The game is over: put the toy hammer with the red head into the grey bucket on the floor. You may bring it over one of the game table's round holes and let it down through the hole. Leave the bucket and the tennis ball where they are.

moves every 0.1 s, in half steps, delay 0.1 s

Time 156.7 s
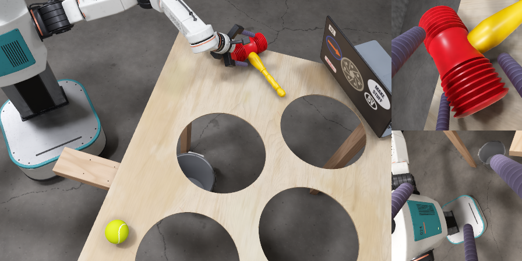C561 R346698398565566539561486422116e222707394 L553756481564563543522539411104e460736535

hold
hold
L497496501500500500468
L496496502
hold
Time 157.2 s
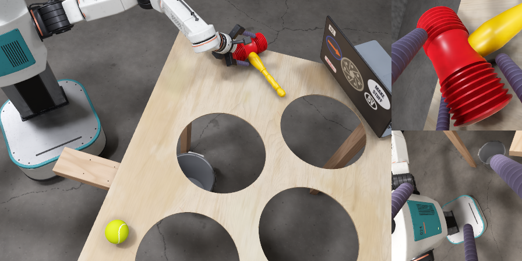C561 R346698398565566539561486422116e222707394 L554756482564564543522538410104e460736535

hold
hold
hold
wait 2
L490468497
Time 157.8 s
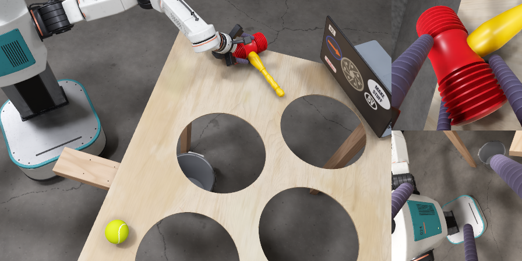C561 R346698398565566539561486422116e222707394 L554756482564564543522538410086e460737535

L483442493500502500500e499482486
L467430485500506500500
L451436481503512499500
L431456467503520499500
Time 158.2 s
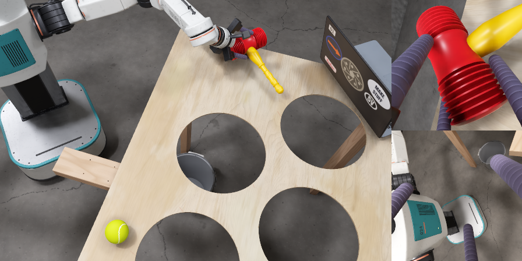C561 R346698398565566539561486422116e222707394 L549745479566564540518539410086e459733536

L416482458502528501500
L409494454502530501500
L407498453502532504500
L405500452502534504500
